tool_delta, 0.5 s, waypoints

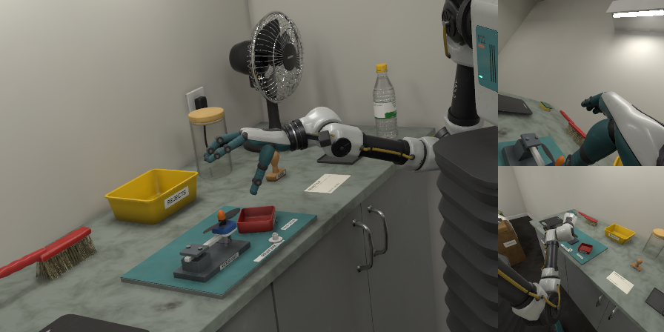R -110 553 1633, -70 67 -25, -67 -74 -10, 96, tips 15 -12 123, 21 106 124, 4 106 125, -13 107 122, -28 104 102. Base. Camera 742, -4 31 95, 99 14 0

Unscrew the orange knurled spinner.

R493498502495489494500t500500500 B500500500
